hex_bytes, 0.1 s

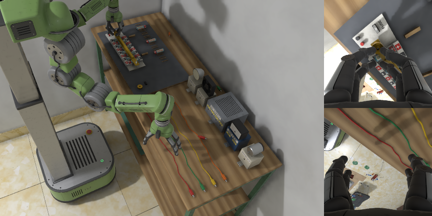R 70 1114 679, 6 99 -10, 92 -9 -38, 126, tips 18 -74 147, 18 74 147, -18 74 147, -18 -74 147. L -208 1132 1457, 0 100 1, 99 1 -14, 7, tips 18 11 147, 18 -12 146, -18 -11 146, -18 12 147. Base. Camera 1206, 5 78 62, 100 -6 0

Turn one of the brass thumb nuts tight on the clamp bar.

8008008008008008000008008008008008008008008008008008008008007D08008087F5AD7F0B800800800800800800800800800800800800800800800
